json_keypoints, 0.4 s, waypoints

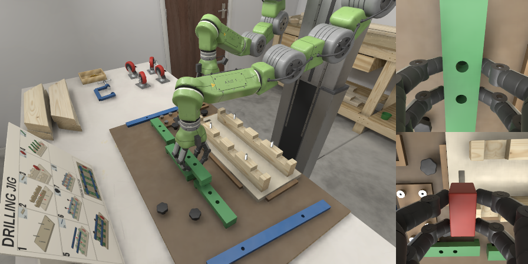R 451 -112 1034, 0 0 -100, 0 100 0, 21, tips 19 -17 146, 18 20 146, -18 19 146, -18 -18 146. L 668 126 947, 0 0 -100, -100 -1 0, 31, tips 18 23 145, 18 -24 146, -18 -24 146, -18 23 146. Base. Camera 920 598 1481, -40 -68 -61, -86 52 -1
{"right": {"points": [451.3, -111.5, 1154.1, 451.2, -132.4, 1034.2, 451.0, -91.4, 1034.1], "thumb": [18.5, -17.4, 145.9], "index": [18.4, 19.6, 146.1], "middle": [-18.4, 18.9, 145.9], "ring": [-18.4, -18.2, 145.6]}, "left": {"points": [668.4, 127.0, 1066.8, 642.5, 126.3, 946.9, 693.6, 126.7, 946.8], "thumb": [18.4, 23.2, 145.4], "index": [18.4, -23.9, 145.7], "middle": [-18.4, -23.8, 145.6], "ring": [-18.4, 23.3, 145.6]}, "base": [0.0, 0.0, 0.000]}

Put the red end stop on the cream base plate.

{"right": {"points": [447.8, -116.0, 1155.4, 448.0, -129.2, 1035.4, 448.1, -102.1, 1035.5], "thumb": [18.5, 13.7, 129.0], "index": [18.4, -23.6, 119.9], "middle": [-18.4, -23.2, 119.8], "ring": [-18.4, 22.5, 120.8]}, "left": {"points": [666.0, 123.3, 1069.8, 647.2, 122.9, 949.9, 683.5, 122.8, 949.7], "thumb": [18.4, -6.4, 131.4], "index": [18.4, 18.1, 122.6], "middle": [-18.4, 17.3, 123.6], "ring": [-18.4, -17.4, 122.8]}, "base": [-0.2, -0.3, 0.000]}
